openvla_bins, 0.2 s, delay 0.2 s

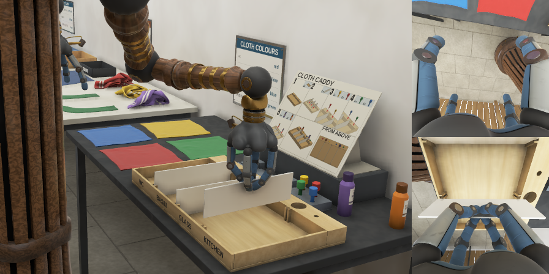R 121 128 1516, -3 96 29, 96 11 -26, 6, tips 0 -13 177, 11 -1 177, -1 13 177, -12 1 178. L -545 -193 2011, -3 96 28, 99 7 -13, 195, tips 0 110 179, 110 0 179, 0 -110 179, -110 0 179. Base. Camera 1521, 3 -96 -29

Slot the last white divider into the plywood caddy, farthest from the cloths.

128 131 129 125 128 127 0 128 128 128 128 128 128 128 128 128 128 128 128 128 128 128 128 128 128 255 128 128 128 128 128 128 128 128 128 128 128 128 128 128 128
